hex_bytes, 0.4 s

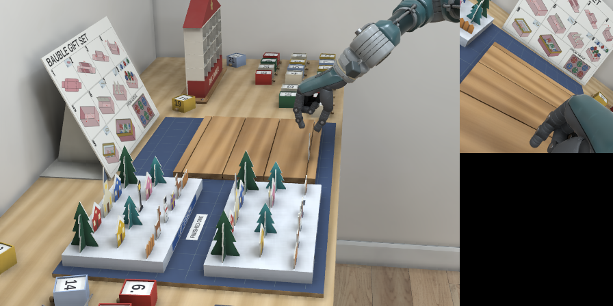R 166 554 1456, -11 99 3, -94 -11 32, 10, tips 15 29 124, 16 64 126, 6 43 74, -10 40 66, -21 39 60. Base. Camera 654, -1 39 92, 100 2 0

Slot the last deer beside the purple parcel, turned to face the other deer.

7FF7E3904800800800FB38068438008017B5801800800800800800800800800800800800800
